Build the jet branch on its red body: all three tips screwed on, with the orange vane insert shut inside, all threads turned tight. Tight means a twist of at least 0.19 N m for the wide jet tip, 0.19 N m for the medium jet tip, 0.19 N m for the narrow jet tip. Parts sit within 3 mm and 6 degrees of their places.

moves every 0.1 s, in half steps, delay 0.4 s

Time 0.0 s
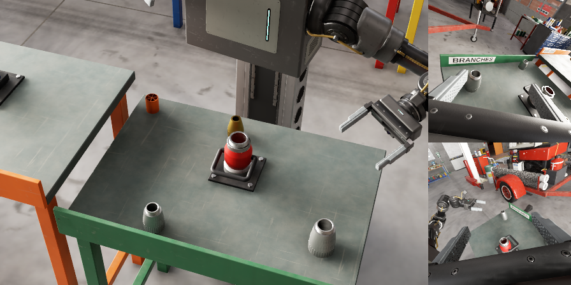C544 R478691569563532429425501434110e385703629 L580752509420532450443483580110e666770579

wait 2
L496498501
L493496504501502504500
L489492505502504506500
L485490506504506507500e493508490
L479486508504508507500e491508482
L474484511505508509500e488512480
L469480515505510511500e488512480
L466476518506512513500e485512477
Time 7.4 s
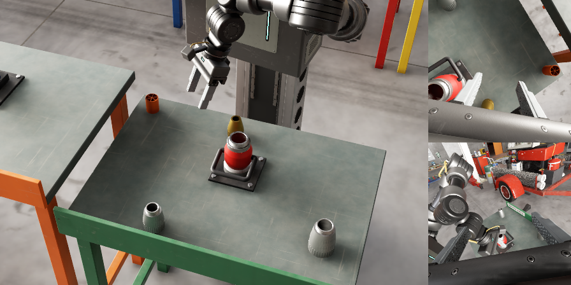C544 R462690576563532429425501434110e378710645 L485768569467594487462500592062e546680537

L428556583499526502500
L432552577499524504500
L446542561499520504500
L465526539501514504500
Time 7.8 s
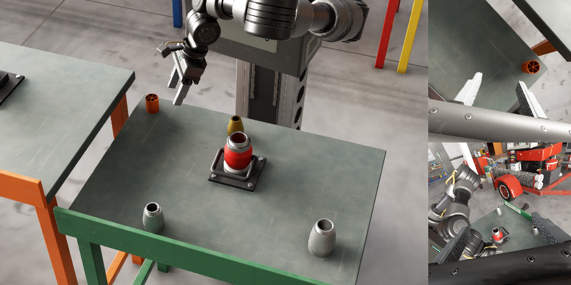C544 R453689579563532429425501434110e376714653 L470779587464593493480500598062e525690545

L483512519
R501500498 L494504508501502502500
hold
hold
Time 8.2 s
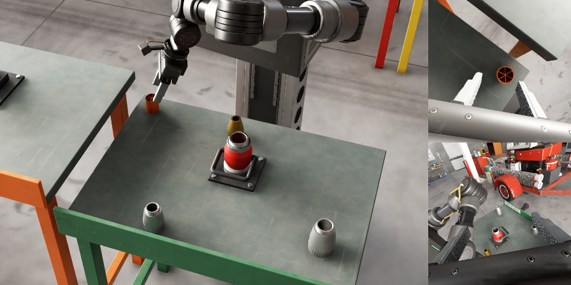C544 R453689580563532429425501434110e376714653 L459788599462592498494500600062e513699553

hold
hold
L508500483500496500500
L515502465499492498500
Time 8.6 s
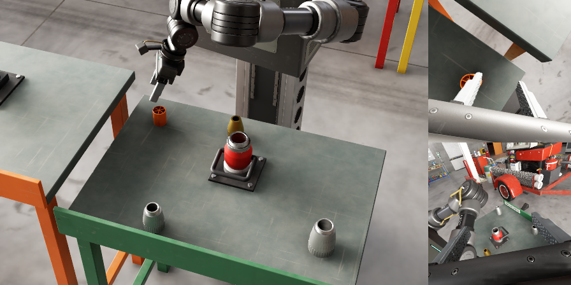C544 R453689579563532429425501434110e376714653 L458789600461592498495500600062e512699553

L526502439499486498500
L529506427501482498500
L517522443499486498500
L501540468499492498500
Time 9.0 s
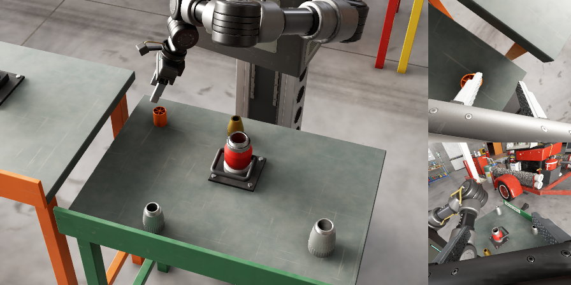C544 R453689579563532429425501434110e376714653 L459789597461592497493500600062e514699551

L493542491
L496530499500500500460
L500514500501500502460
L502504499501500502460
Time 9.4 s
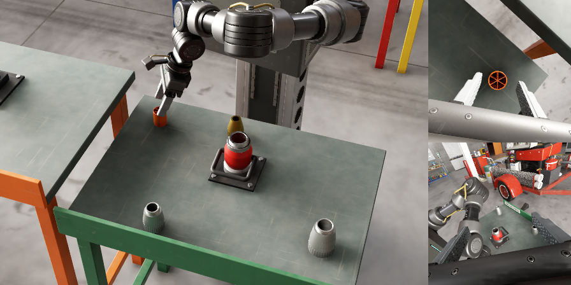C544 R453689579563532429425501434110e376714652 L463793586463593494484500599062e518702545

L502500499500500500460
L500500500500500500462
hold
L500496500
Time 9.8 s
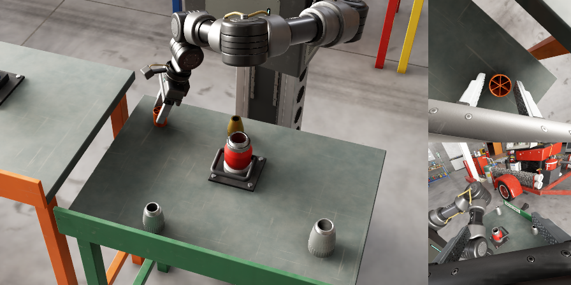C544 R453689579563532429425501434110e376714653 L462797586462592494484500599038e517706544

L504480499502494499500
L510458493504486499500
L534434472504476499500
L561422450502468499500
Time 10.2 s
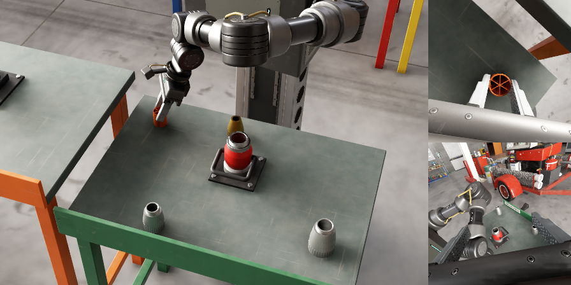C544 R453689579563532429425501434110e376714653 L462797586462592494484500599035e517706544

L584422429501462498500
L596428421499460498500e594428471
L599434418497460497500e602430471
L598436418497460497500e606436478
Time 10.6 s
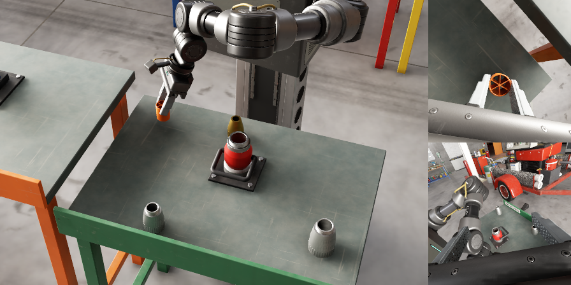C544 R453689579563532429425501434110e376714653 L468786581464593490469498595035e524697542

L592438422498462499500e609430490
L582446431498468501500e605430506
L561460452498478501500e576452510
L536476471498486499500
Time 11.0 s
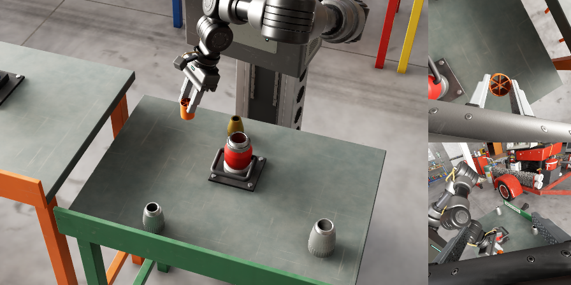C544 R453689579563532429425501434110e376714652 L487772565469593480445499583035e544683536

L513490488
L503498495
hold
hold
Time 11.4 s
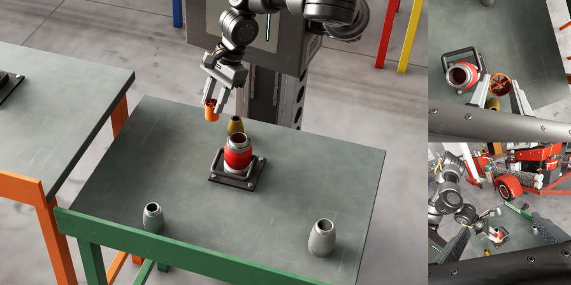C544 R453689579563532429425501434110e376714652 L500763555472592474432500573035e560673536

hold
L518500484
L538502466
L560502446
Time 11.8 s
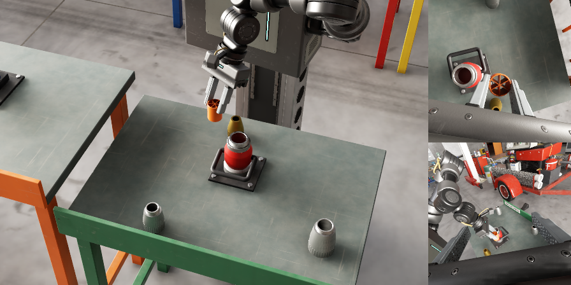C544 R453689579563532429425501434110e376714652 L500763555473593473431501572035e560673537

L568504437
L558502448500498500500
L536504467
L515508485
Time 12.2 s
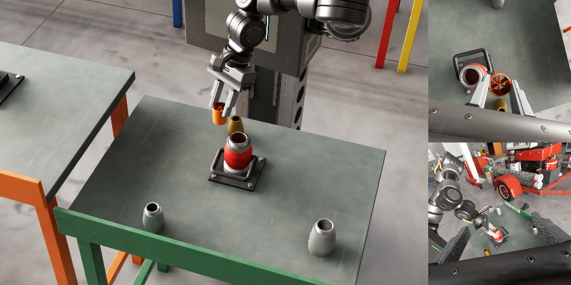C544 R453689579563532429425501434110e376714653 L507763549473593474431500573035e569675532

L503514495500500500500
L500516500
L500516500
L501516502e491502498
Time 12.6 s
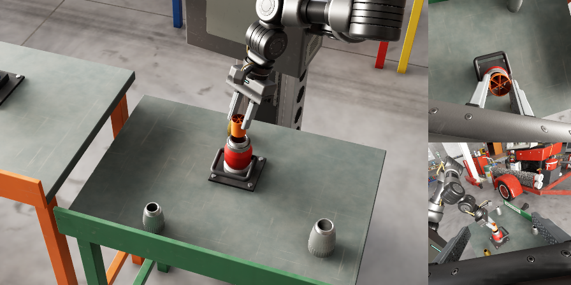C544 R453689579563532429425501434110e376714652 L515764541473593473430500572035e581679528

L500516500
L500518500
L500524500
L500532500
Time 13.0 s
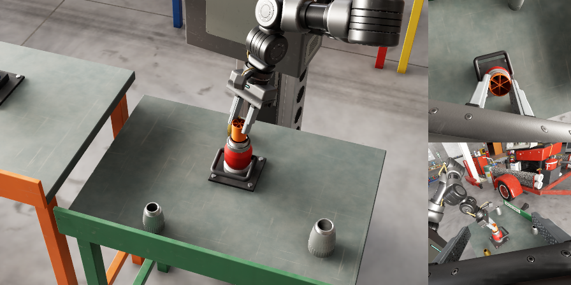C544 R453689579563532429425501434110e376714652 L515768541473592474431500572035e580681527

L500538500
L500540500
L500538500
L500528500
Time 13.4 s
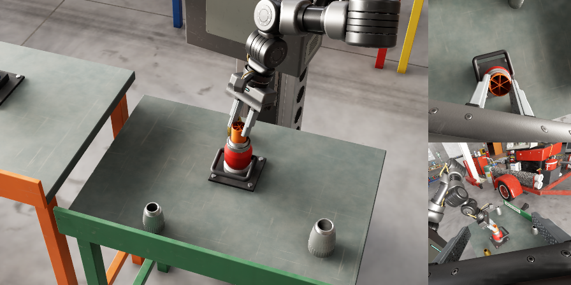C544 R453689580563532429425501434110e376714652 L515770541472592473431500572035e578683526

hold
L502520499
hold
hold
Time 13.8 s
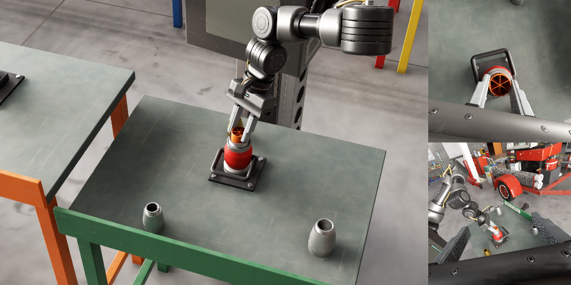C544 R453689580563532429425501434110e376714652 L515774541472592472431500572035e576685525

L502512499
L502504499503500497521
L502502499
L499500498502500499500
R501498502
L499494502
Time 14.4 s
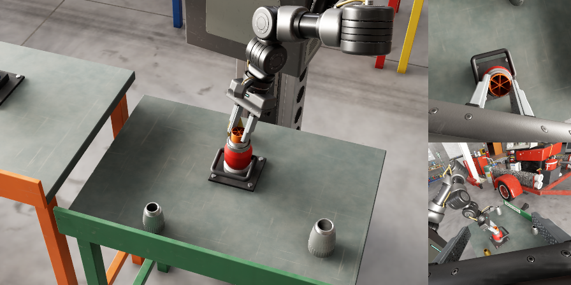C544 R453689579563532429425501434110e376714653 L515774541472592473431500572040e576685525

L501478502502496501500
L503456497502492501500
L517426479503480503500
L536414457505470503529e584454532
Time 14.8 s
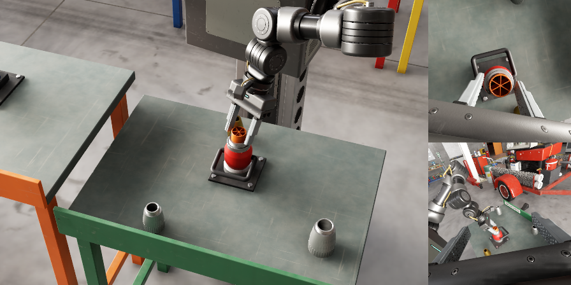C544 R453689579563532429425501434110e376714652 L515774541473592474431500572056e577685525

L559448427505466503500e599472526
L577496404502468499500e595508504
L586532391499472498500e585540486
L587544388499472496500e578552482
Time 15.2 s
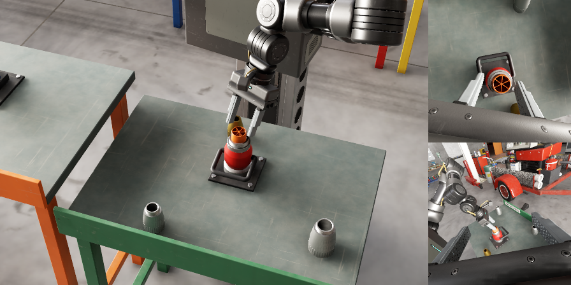C544 R453689579563532429425501434110e376714653 L518762537474593473423497563056e587678529

L587548390497472497500e569542493
L587546395497472497500e562540497
L586546393495472497500e559546494
L584548393495474497500e552552492
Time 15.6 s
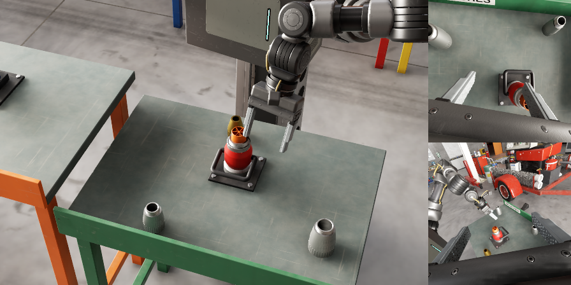C544 R453689579563532429425501434110e376714653 L534764517481593469411497546085e605683528

L579546399495476497500e547554491
L571538412496478499500
L551526436496484499500
L531516462496490499500
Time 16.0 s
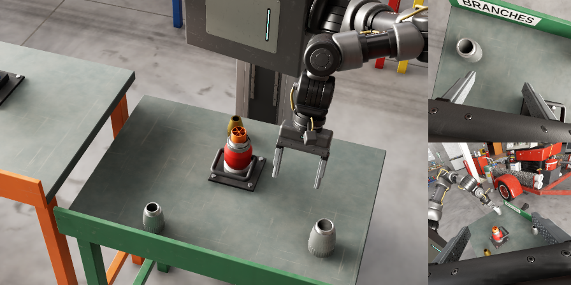C544 R453689579563532429425501434110e376714653 L551773496488593465404499529085e616693527

L512506484
L503502495
hold
hold
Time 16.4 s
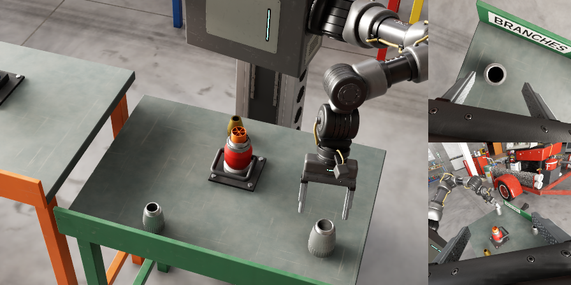C544 R453689579563532429425501434110e376714653 L562779483493592462402499517085e622700526

hold
L499510498510500497500
L499522498520500497500
L499540496534500495500
L499552496544500494500
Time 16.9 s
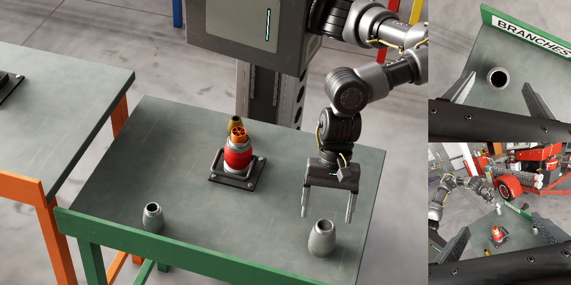C544 R453689579563532429425501434110e376714653 L562780482493592461401500517085e622700526

L501564496543500492500
L501570496536500494500
L499568498522500496500
L500556500512500499500
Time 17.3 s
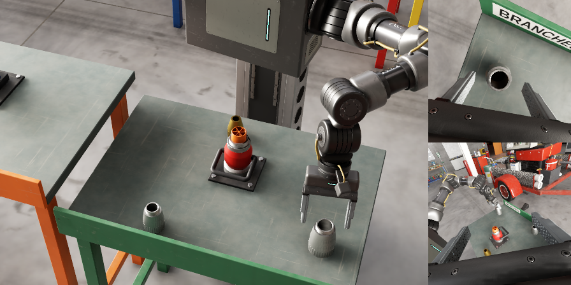C544 R453689579563532429425501434110e376714653 L562786481496598481401500517085e616702523

L501540502
L502526499502500499460
L500512500500500500460
L500504500500500500460
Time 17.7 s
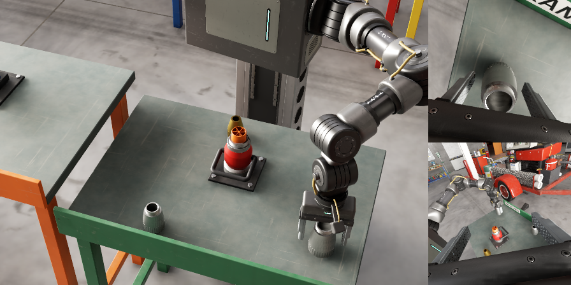C544 R453689579563532429425501434110e376714653 L562799481500600499401500517085e607709518

L500500500498500501460
L500500500500500500460
L500500500500500500490
L500496500500498500490
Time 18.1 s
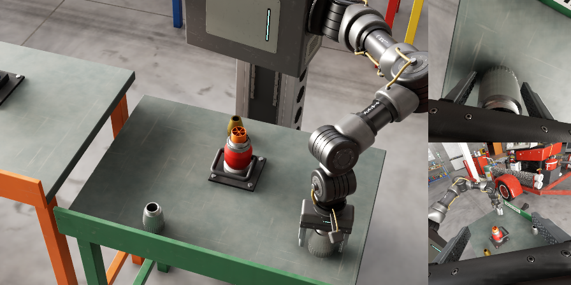C544 R453689579563532429425501434110e376714653 L562803481500600500401500517065e606711517

L499482502500484500490
L494462508500464500500e502478506
L474440526500434500500e498468509
L453428548500412500500e490462509
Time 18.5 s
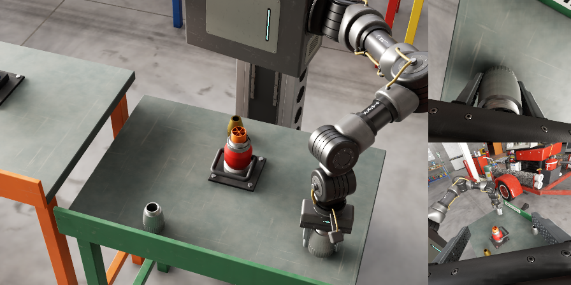C544 R453689579563532429425501434110e376714653 L562803481500600500401500516059e606711517

L432428569500398500500e477454508
L423438580500398500500e465446510
L419446583502398499500e453446509
L420448585502398501500e446440515
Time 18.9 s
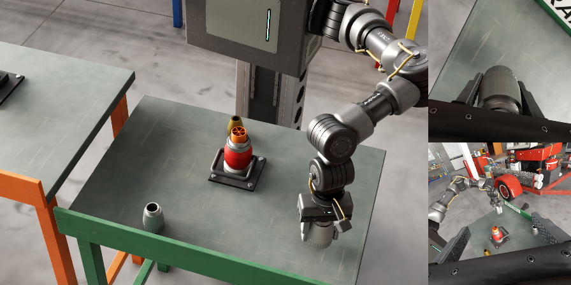C544 R453689579563532429425501434110e376714652 L558793485500600500403499477059e606706518

L419448583502398501500e444446514
L418448585500396500500e438446517
L416446586500396500500e433448521
L420448585502400501500e436454522
